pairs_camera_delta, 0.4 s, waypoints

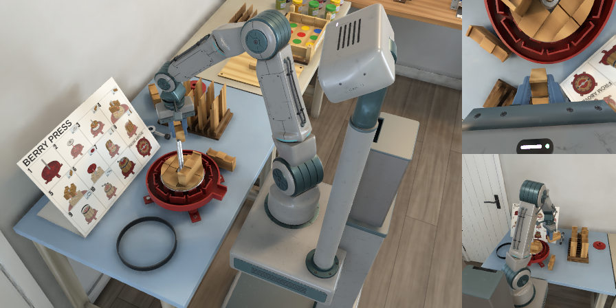R -169 -72 1438, 4 67 74, -95 26 -19, 27. Base. Camera 1146, 0 -68 -73

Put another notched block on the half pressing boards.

position x=-47 y=+45 z=-94 rotation rx=+0.1 ry=+21.4 rz=+20.9 grip=-27 | base forward=+0 left=+0 turn_left=+0.0
